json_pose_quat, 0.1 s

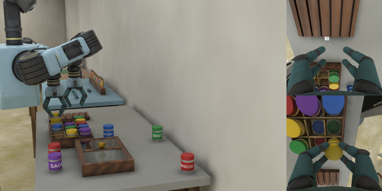R 234 155 92, 0 0 -100, -98 21 0, 22, tips 19 -20 130, 19 18 130, -19 21 131, -19 -23 131. L 369 268 105, 0 0 -100, 98 -21 0, 43, tips 19 29 131, 19 -30 131, -19 -30 130, -19 29 131. Base. Camera -191 -1530 502, 46 87 -19, 88 -47 -1
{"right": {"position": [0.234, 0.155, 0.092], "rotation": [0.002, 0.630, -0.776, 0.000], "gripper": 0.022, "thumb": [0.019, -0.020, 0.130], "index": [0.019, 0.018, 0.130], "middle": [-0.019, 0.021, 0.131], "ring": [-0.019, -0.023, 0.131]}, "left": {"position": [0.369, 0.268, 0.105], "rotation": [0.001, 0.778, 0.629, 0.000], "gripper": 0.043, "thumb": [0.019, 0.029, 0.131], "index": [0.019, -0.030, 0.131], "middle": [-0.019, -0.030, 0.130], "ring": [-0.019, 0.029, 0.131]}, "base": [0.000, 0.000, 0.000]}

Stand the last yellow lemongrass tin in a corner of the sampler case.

{"right": {"position": [0.234, 0.155, 0.068], "rotation": [0.001, 0.630, -0.776, -0.001], "gripper": 0.007, "thumb": [0.018, -0.010, 0.127], "index": [0.019, 0.002, 0.124], "middle": [-0.019, 0.004, 0.124], "ring": [-0.019, -0.004, 0.124]}, "left": {"rotation": [0.000, 0.778, 0.629, 0.001], "thumb": [0.018, 0.029, 0.131], "index": [0.019, -0.031, 0.131]}}
